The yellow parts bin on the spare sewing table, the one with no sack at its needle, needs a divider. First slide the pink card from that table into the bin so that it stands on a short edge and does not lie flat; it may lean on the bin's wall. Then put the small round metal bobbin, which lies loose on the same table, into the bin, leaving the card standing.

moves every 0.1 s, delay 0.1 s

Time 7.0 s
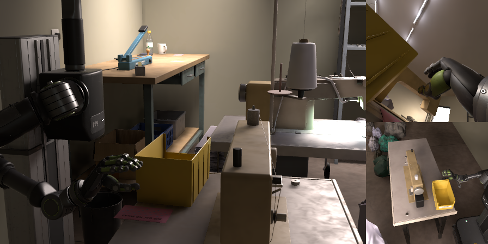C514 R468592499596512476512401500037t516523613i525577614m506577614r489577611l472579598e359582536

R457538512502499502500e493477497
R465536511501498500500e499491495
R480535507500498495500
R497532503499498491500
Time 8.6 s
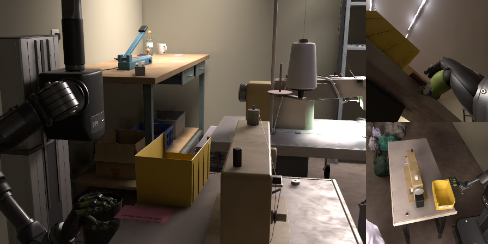C514 R455616503597500478500400500037t516523613i525577614m506577614r489577611l472579598e364587534

hold
R506498501t500505500i500498500m500495500r500495500l501495501
R511496501
R516496501t500505500m500495500r500495500l500495501e505508502
R516498499t500504500i500498500m500495500r500495500l500495501e506509502
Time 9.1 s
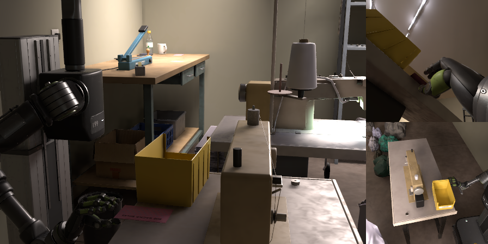C514 R457615503597500478500400500031t516527613i525575614m506573614r489574611l472575599e364588534

R514499499t500504500m500495500r500495500l500495500e506509501
R511499499t500504500i500498500m500495500r500494500l500496500
R506500499t500504500i500498500m500495500r500494500
R503499500t500504500i500497500m500495500r500494500
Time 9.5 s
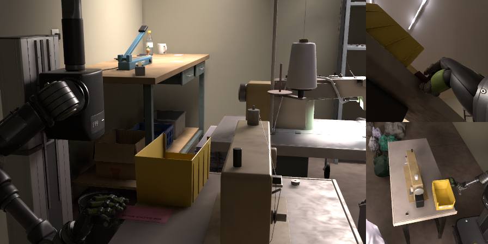C514 R462615502597500478500400500023t516531613i525573614m506567614r489568611l472569599e366591534

Rt500504500i500496500m500495500r500494500
Rt500505500i500496500m500495500r500494500
Rt500505500i500495500m500495500r500494500
Rt500506500i500495500m500495500r500494500l500504500
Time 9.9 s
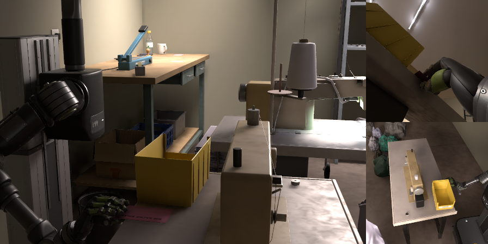C514 R462615502597500478500400500013t516536614i525568614m506561615r489559612l472568599e366591534

Rt500506500i500496500m500494500
Rt500507499i500496499
Ri500496499m500499499
R502499500t500501499i500499500m500499499l500501500
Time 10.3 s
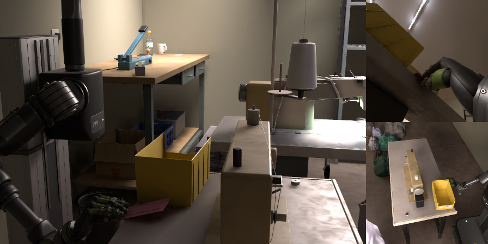C514 R462615502597500478500400500003t516540614i525562612m507557615r489555612l472572599e366591534

R502495500
R502488500500500501500i500499500
R501476500501500506500i500496499
R501466500502500511500
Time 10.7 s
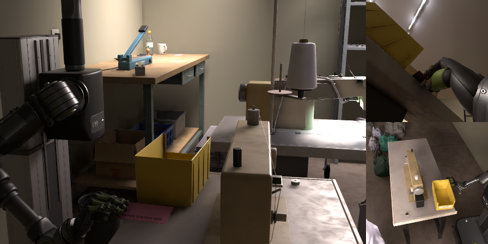C514 R462613502597501478501400500004t516539614i525562613m507556615r489555612l472573599e365590534

R501465501503500512500i500497499
R501471502502500510500
R500484501
R500493501500500502500
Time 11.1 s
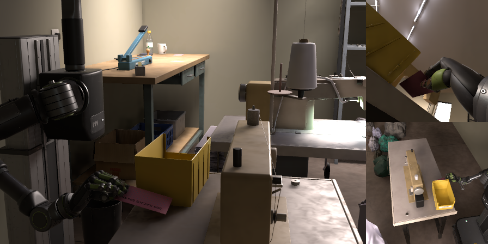C514 R463600502596517478516401497001t516540613i525558611m507556615r489555612l472573599e358577536

R501499500
hold
Rt501505499i500503501m500498500r500498499
Rt501511496i500499500m500497498
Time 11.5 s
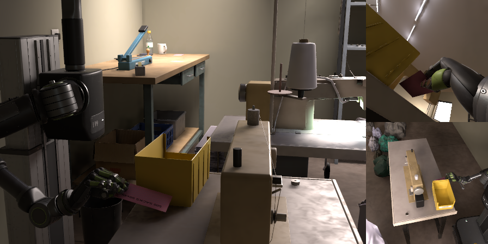C514 R463599502596517478517402496001t516540613i525558612m507556615r489554612l472573599e357575536

R500498500t502517494i499495499m499495498r500497499l500499500
R499489495498497502500t502515494i499492498r500499500
R497478488497494505500t502515494i499492497m499494497
R496464481494490509500m500493497r500498499l500501500
